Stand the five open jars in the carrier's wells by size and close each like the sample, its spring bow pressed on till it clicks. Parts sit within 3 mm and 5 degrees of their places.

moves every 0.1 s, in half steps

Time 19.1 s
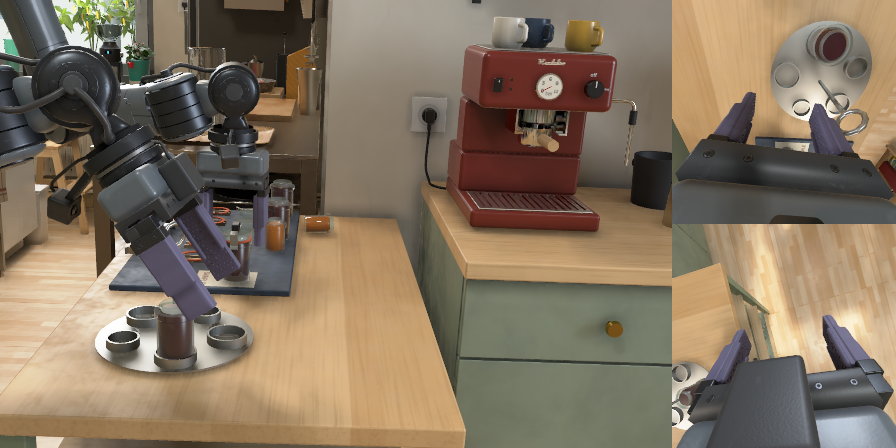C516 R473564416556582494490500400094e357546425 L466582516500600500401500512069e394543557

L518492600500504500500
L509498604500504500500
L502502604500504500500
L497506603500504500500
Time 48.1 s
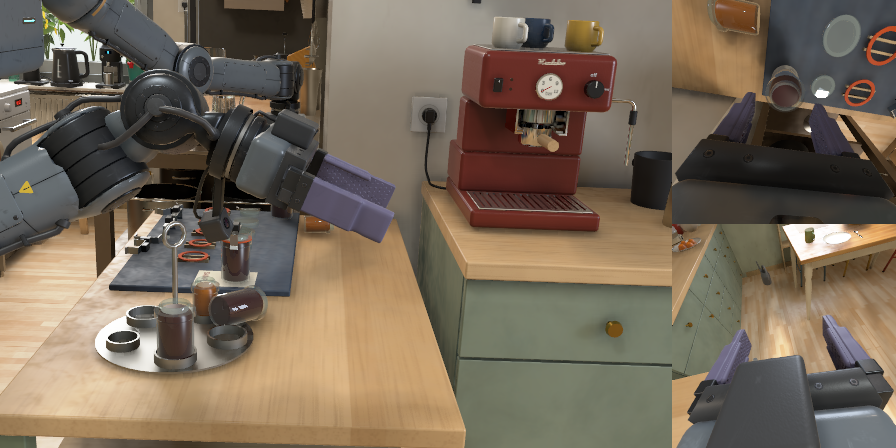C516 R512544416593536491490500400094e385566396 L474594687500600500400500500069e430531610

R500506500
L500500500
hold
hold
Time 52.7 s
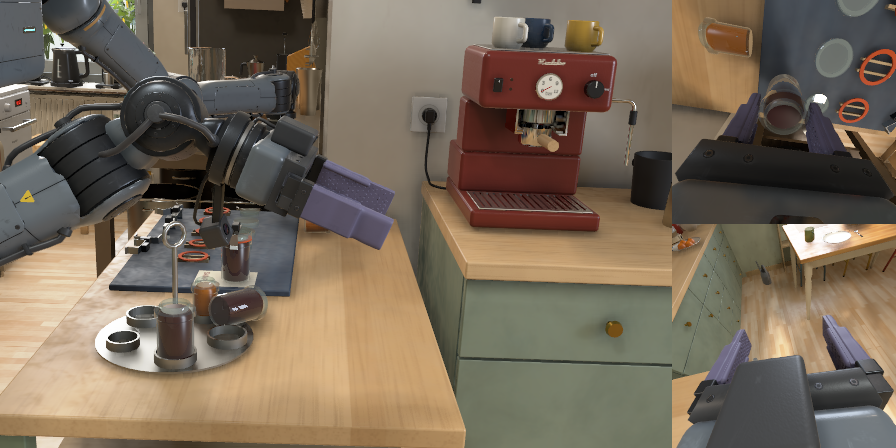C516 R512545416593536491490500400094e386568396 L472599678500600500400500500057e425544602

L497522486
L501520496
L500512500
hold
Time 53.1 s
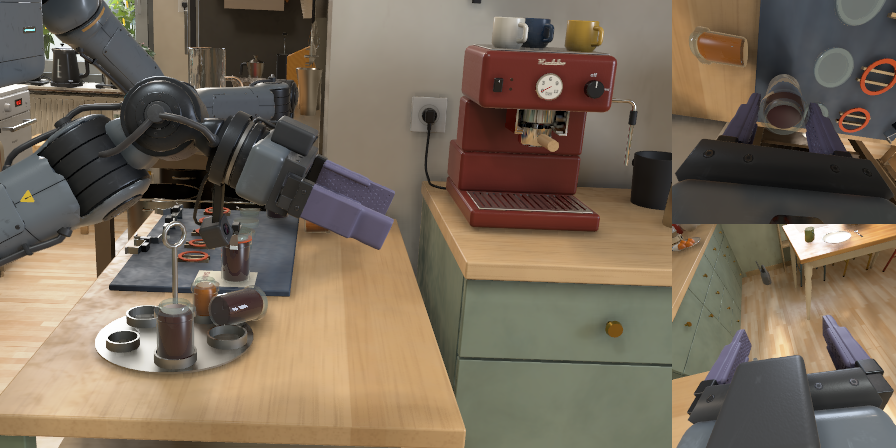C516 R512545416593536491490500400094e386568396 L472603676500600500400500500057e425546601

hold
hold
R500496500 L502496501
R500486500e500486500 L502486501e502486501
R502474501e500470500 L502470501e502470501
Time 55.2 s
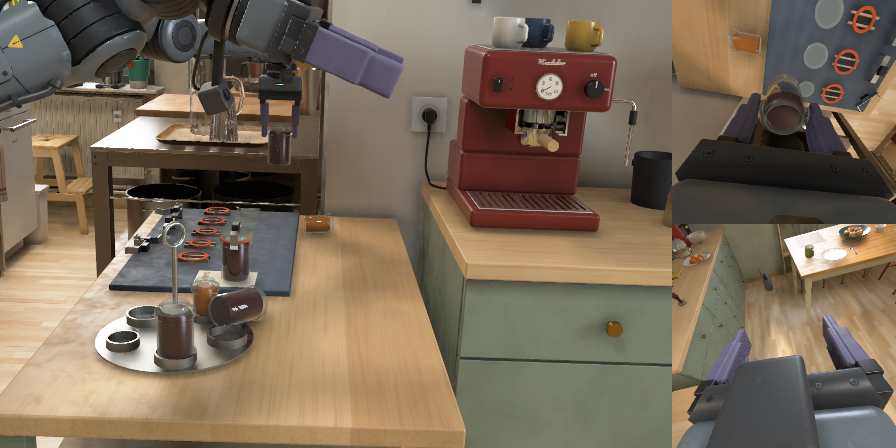C516 R512513416593536491490500400094e385535396 L472571676500600500400500500057e425514601

hold
hold
B497500500
B486500500
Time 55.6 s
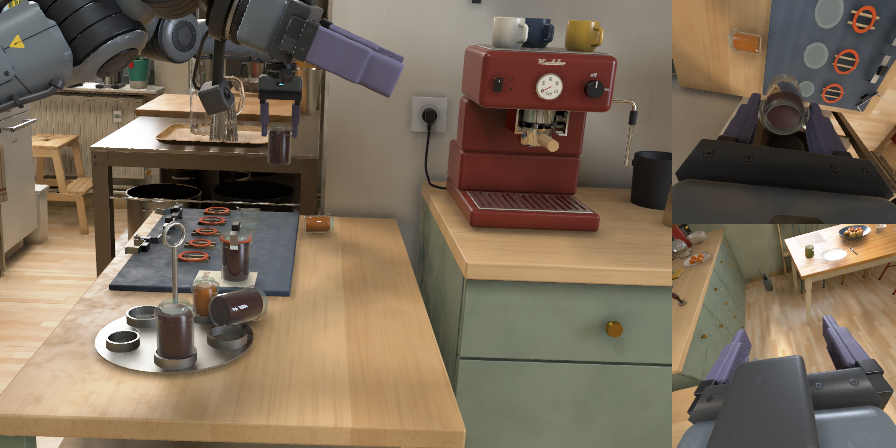C516 R512513416593536491490500400094e385536396 L472571676500600500400500500057e425514601

B470500500
R493504500 B458500501
B453500501
B458500501
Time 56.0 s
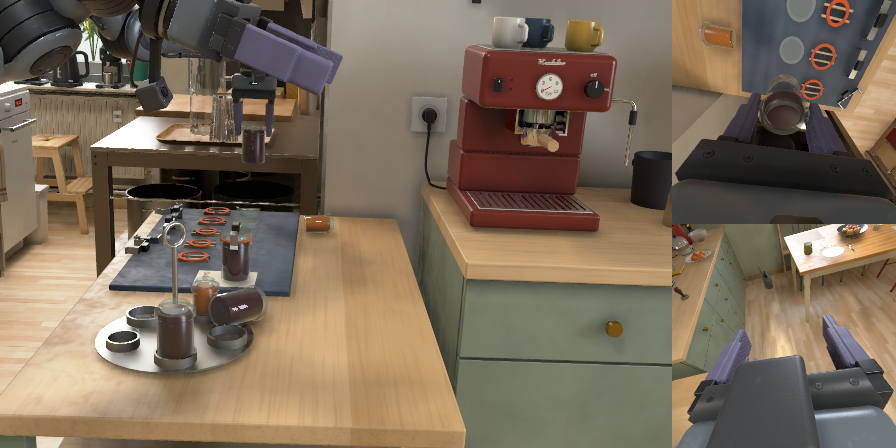C516 R496513416593536491490500400094e369536396 L455571676500600500400500499057e408514601

B471500500
B488500500
hold
hold
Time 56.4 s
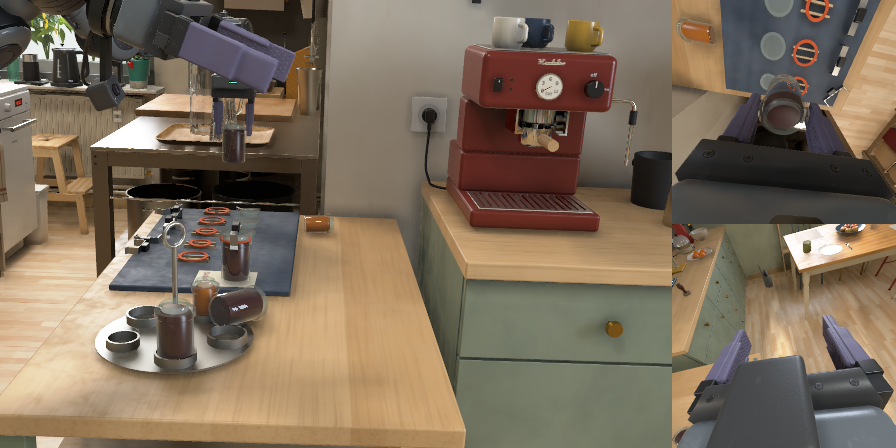C516 R488513416593536491490500400094e361536396 L447571676500600500400500499057e400514601

hold
hold
hold
hold
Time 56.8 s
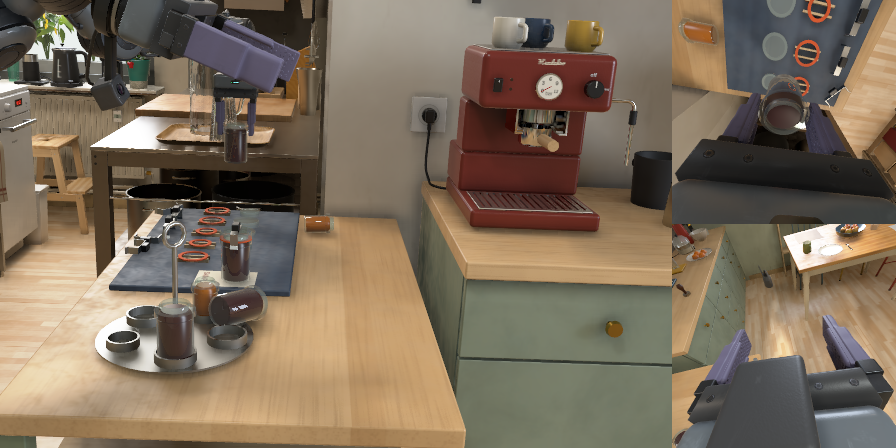C516 R488513416593536491490500400094e362536396 L447571676500600500400500499057e401514601

hold
hold
Le509492504
L501498498500502500500
L502498494500506500500
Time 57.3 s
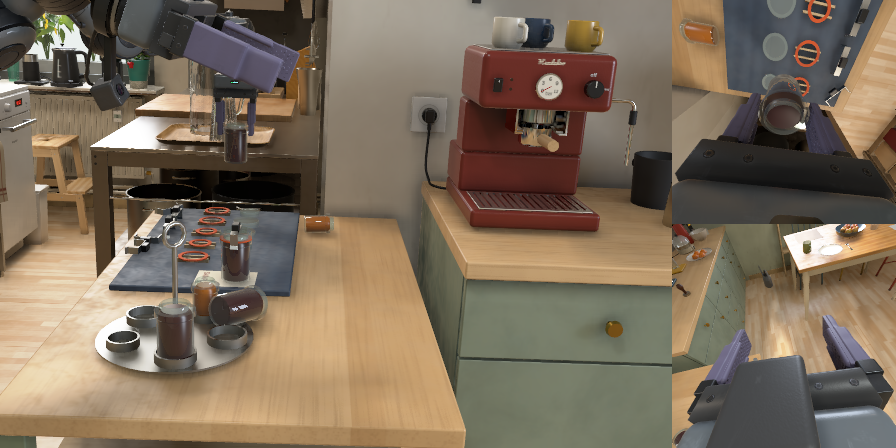C516 R488513416593536491490500400094e362536396 L447571676500600500400500499057e402513601

L497502486500510500500
L495504475500518500500
L495506463500528500500
L496506459500532500500
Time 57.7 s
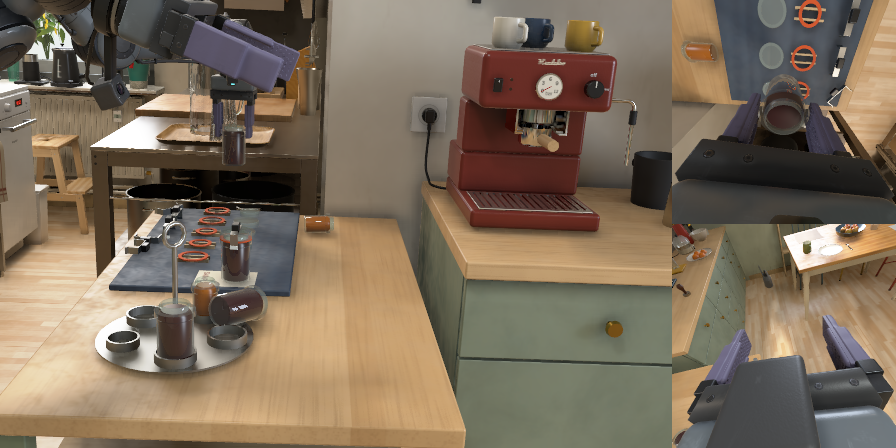C516 R488513416593536491490500400094e362536396 L447572672500600500401500511057e398519597

L495508453499534502500
L495508453500536500500
L495508453500536500500
L495506453500536500500
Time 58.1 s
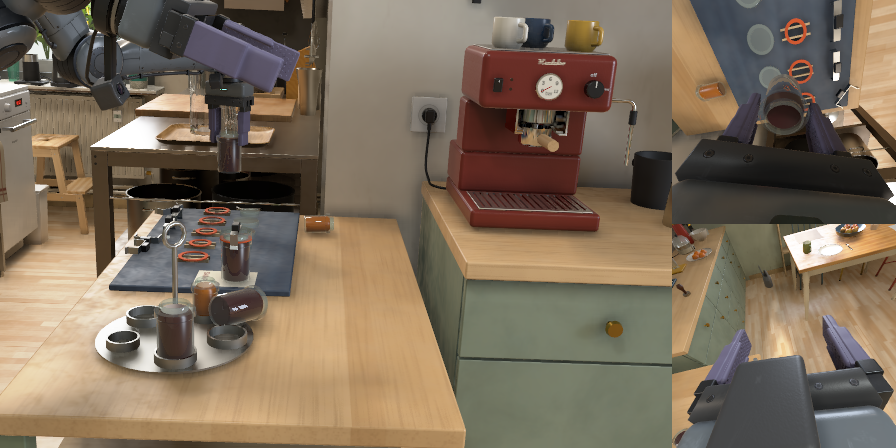C516 R488513416593536491490500400094e362536396 L445574660500600500408500540057e392526590

L496506455500536500500
L493508455499536502500
L493508455499536502500
L500498500500500500500
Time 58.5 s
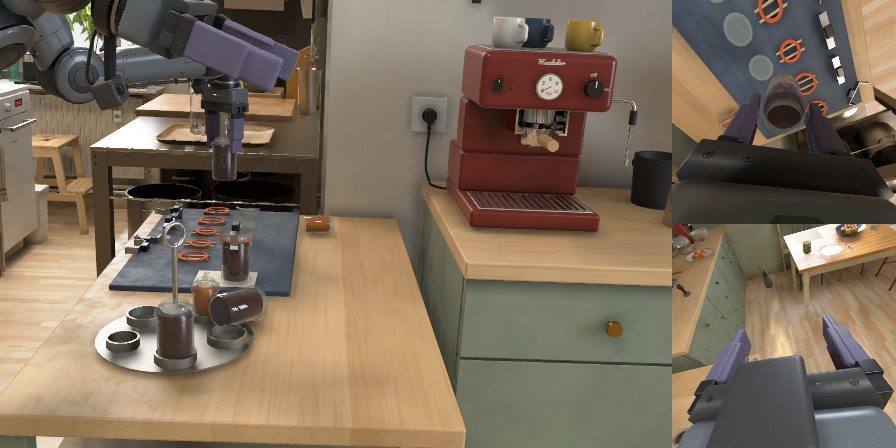C516 R488513416593536491490500400094e362536396 L444576650500600500423499564057e386532583

hold
hold
hold
hold
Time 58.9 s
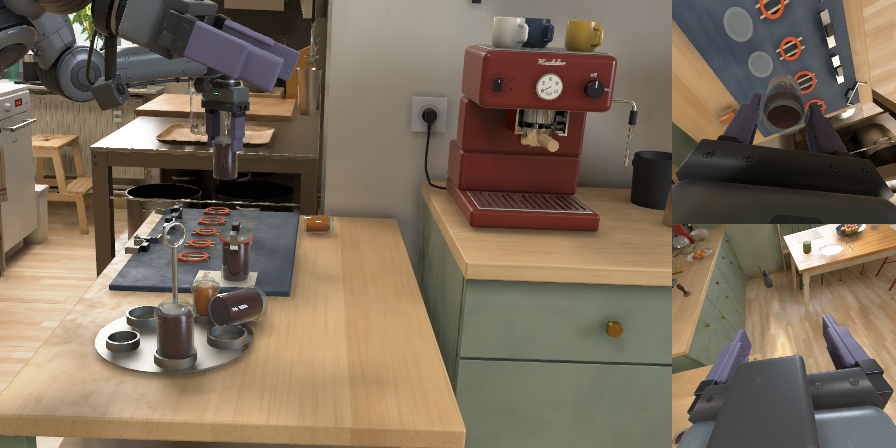C516 R488513416593536491490500400094e362536396 L444575652500600500419500559057e387531585

hold
L499504497500504500500
L499512487500510500500
L498524475500518500500
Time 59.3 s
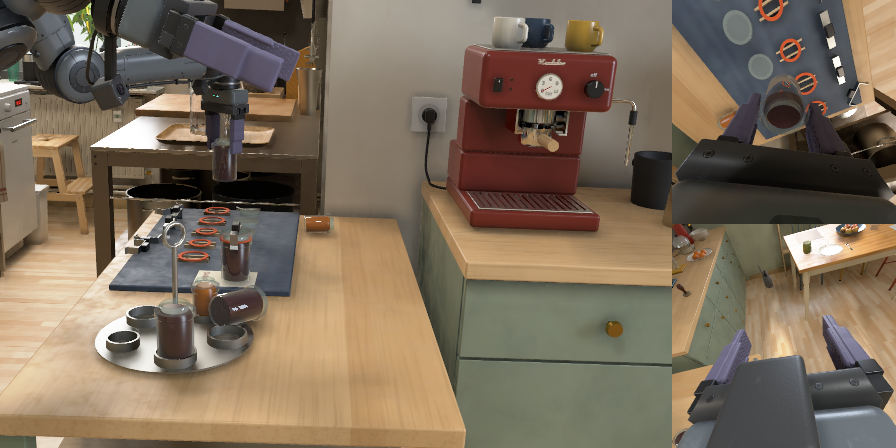C516 R488513416593536491490500400094e362536396 L444577651500600500421500562057e387531584

L496532466500526500500
L495534461500532500500
L496530455500534500500
L496524452500536500500
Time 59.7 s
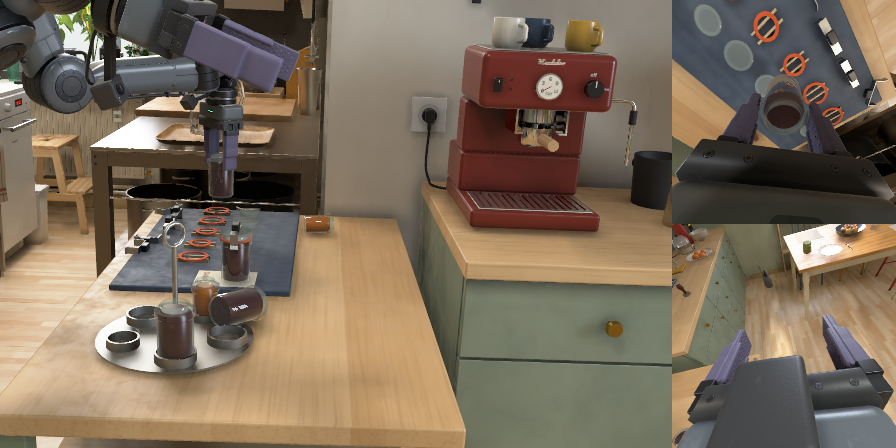C516 R488513416593536491490500400094e362536396 L443584642500600501437499578057e383535576

L495518453500536500500
L495514453500536500500
L495510453500536500500
L493506452498536499500
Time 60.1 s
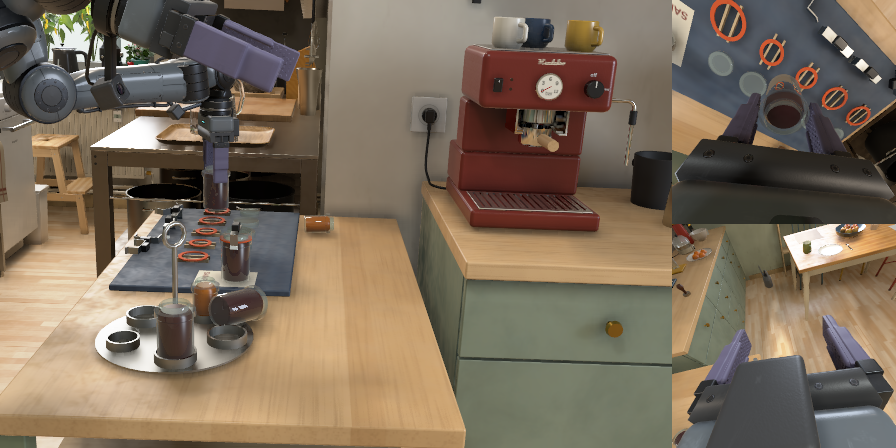C516 R488513416593536491490500400094e362536396 L442587632500600501462499592057e378538568

L495504453498536499500
L495504453500538500500
L495504453500538500500
L496502452499536502500
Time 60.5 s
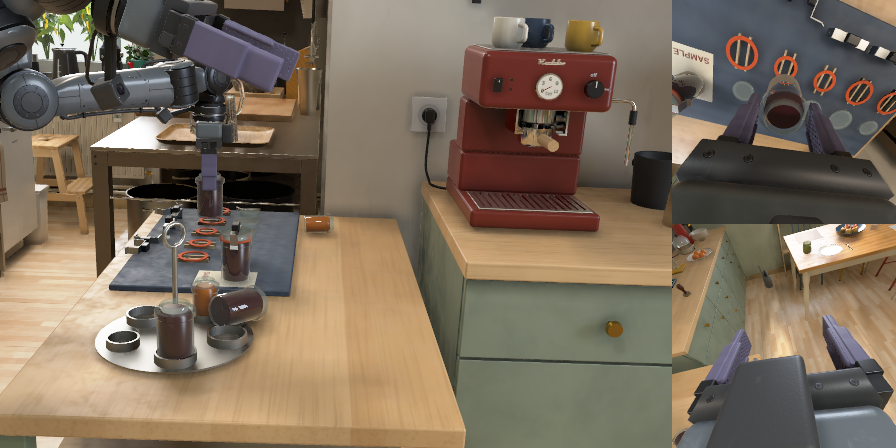C516 R488513416593536491490500400094e362536396 L441589623500600501486499599057e373540561

L496500452500536500500
L495500453500536500500
L493502452500536500500
L495502453500536500500
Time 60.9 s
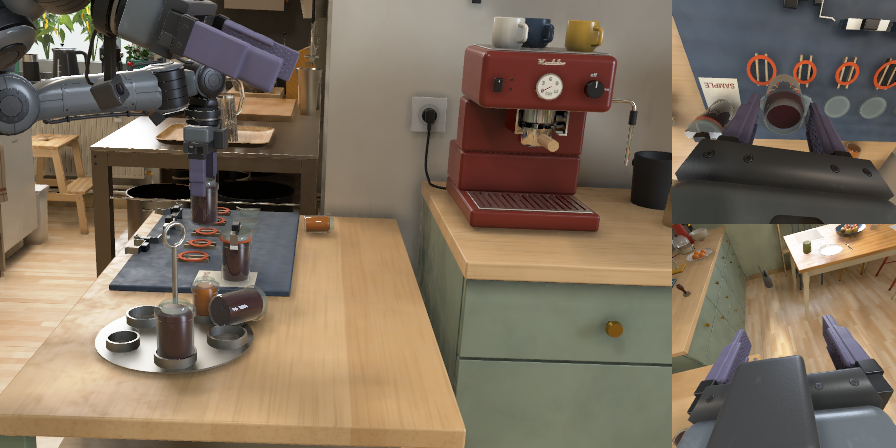C516 R488513416593536491490500400094e362536396 L439589610500600501518499598057e367541555

L495502453500536500500
L497500453500536500500
L496500452498536499500
L495500453497536501500
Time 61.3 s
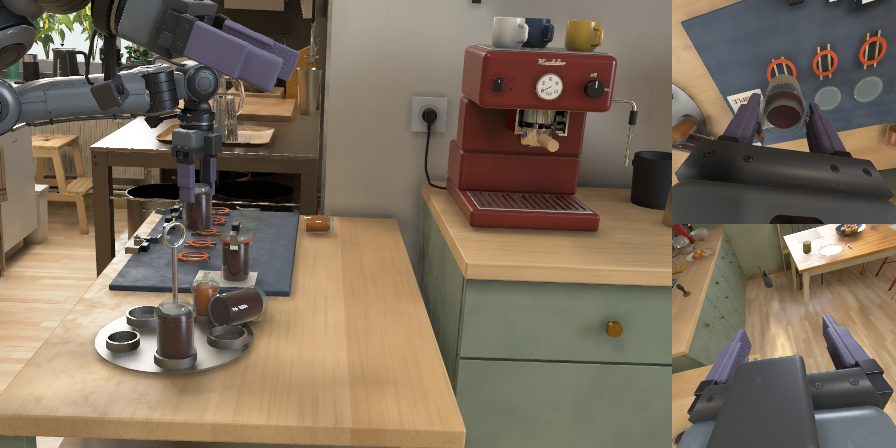C516 R488513416593536491490500400094e362536396 L438590601500600501541499591057e363542549

L495502453499536502500
L495502453500536500500
L495500453500536500500
L496502452500536500500
